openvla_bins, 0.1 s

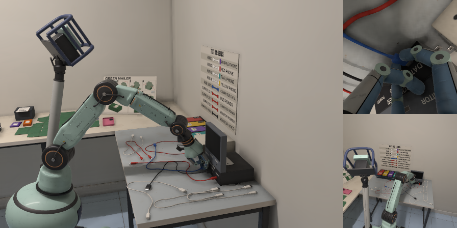R 152 253 1488, 47 80 36, 82 -55 15, 21, tips 0 28 100, 14 0 138, -13 -1 137. Base. Camera 710, -2 -95 -30

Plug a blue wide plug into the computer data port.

129 128 128 128 128 127 10 128 128 128 128 128 128 128 128 128 128 128 128
